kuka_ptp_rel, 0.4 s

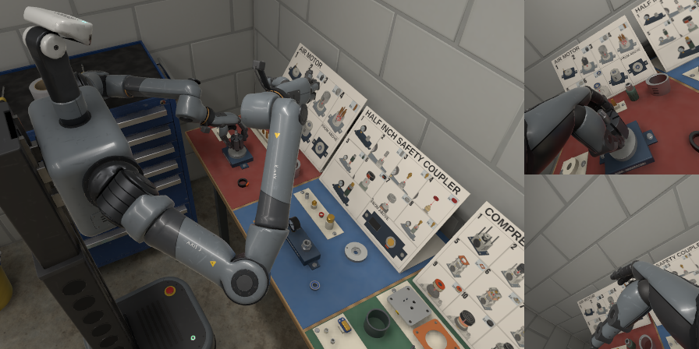R joints 34 59 2 120 -112 61 -86, 550 -104 1286, 33 89 -32, 93 -36 -5, 96, tips 17 -13 122, 29 106 123, 6 107 125, -18 107 121. L joints 17 61 -29 123 -153 59 -119, 523 151 908, 22 -16 -96, -98 -5 -21, 36, tips 17 -20 124, 26 -73 124, 6 -72 124, -14 -43 56. Torso joints 672. Base. Camera 28 -845 1861, 36 60 -71, 86 -52 0

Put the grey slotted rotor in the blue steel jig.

L: PTP_REL {A1 0.50, A2 0.07, A3 -0.39, A4 -0.67, A5 0.83, A6 0.44, A7 -0.68}
L: GRIP(21.5)
